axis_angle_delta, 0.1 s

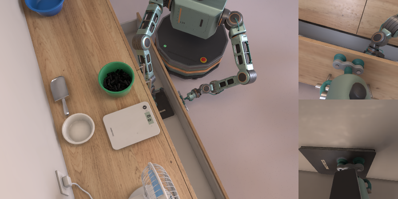R 580 -70 119, 2 22 -97, -53 -82 -20, 40. L 549 117 250, 76 -64 -12, -65 -76 -1, 0. Camera 1375 214 2018, -39 -15 -91, -40 92 1

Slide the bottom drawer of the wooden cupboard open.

right position: 0.0 0.0 0.0; rotation: 0.38 0.92 0.05 0.2
left position: -0.3 0.1 0.1; rotation: -0.50 0.87 -0.03 0.9
